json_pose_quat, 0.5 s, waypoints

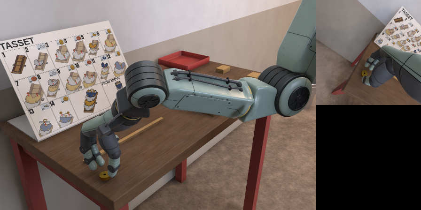R 342 501 837, 0 0 -100, 99 15 0, 34, tips 19 30 149, 31 83 150, 8 83 150, -13 48 80. Base. Camera -190 783 1277, 69 -58 -43, -65 -76 -1
{"arm": {"position": [0.342, 0.501, 0.837], "rotation": [0.001, 0.651, 0.759, 0.000], "gripper": 0.034, "thumb": [0.019, 0.030, 0.149], "index": [0.031, 0.083, 0.150], "middle": [0.008, 0.083, 0.150], "ring": [-0.013, 0.048, 0.080]}, "base": [0.000, 0.000, 0.000]}

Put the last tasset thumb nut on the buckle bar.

{"arm": {"position": [0.342, 0.502, 0.819], "rotation": [0.000, 0.651, 0.759, 0.001], "gripper": 0.033, "middle": [0.008, 0.082, 0.150]}, "base": [0.000, 0.000, -0.001]}
